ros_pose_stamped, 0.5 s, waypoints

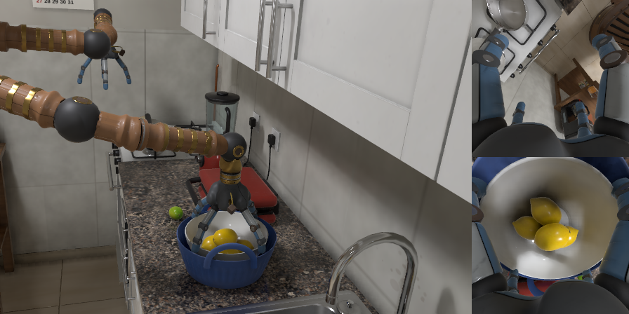R 884 -397 109, 0 1 -100, -54 84 0, 195, tips 0 -132 162, 131 0 166, 0 133 165, -131 0 165. L 578 666 344, 0 0 -100, 0 -100 0, 195, tips 0 110 179, 110 0 179, 0 -110 179, -110 0 179. Camera 512 -1567 831, 29 89 -36, 96 -29 7
right_pose: {position: {x: 0.8835, y: -0.3969, z: 0.1093}, orientation: {x: -0.282, y: 0.959, z: 0.003, w: 0.003}}
right_gripper: {position: 0.1954}
right_thumb: {thumb_x: 0.0000, thumb_y: -0.1319, thumb_z: 0.1625}
right_index: {index_x: 0.1308, index_y: -0.0004, index_z: 0.1655}
right_middle: {middle_x: 0.0000, middle_y: 0.1325, middle_z: 0.1648}
right_ring: {ring_x: -0.1314, ring_y: -0.0004, ring_z: 0.1652}
left_pose: {position: {x: 0.5784, y: 0.6659, z: 0.3437}, orientation: {x: -1.000, y: 0.000, z: 0.001, w: 0.001}}
left_gripper: {position: 0.1954}
left_thumb: {thumb_x: 0.0000, thumb_y: 0.1097, thumb_z: 0.1789}
left_index: {index_x: 0.1097, index_y: 0.0000, index_z: 0.1789}
left_middle: {middle_x: 0.0000, middle_y: -0.1098, middle_z: 0.1788}
left_ring: {ring_x: -0.1098, ring_y: 0.0000, ring_z: 0.1788}

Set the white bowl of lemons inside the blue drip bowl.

right_pose: {position: {x: 0.8833, y: -0.3969, z: 0.1001}, orientation: {x: -0.282, y: 0.959, z: -0.004, w: 0.001}}
right_thumb: {thumb_x: -0.0010, thumb_y: -0.1010, thumb_z: 0.1744}
right_index: {index_x: 0.0857, index_y: -0.0002, index_z: 0.1806}
right_middle: {middle_x: 0.0001, middle_y: 0.0820, middle_z: 0.1815}
right_ring: {ring_x: -0.0821, ring_y: 0.0003, ring_z: 0.1815}
left_pose: {position: {x: 0.5781, y: 0.6658, z: 0.3440}, orientation: {x: -1.000, y: 0.000, z: 0.001, w: 0.001}}
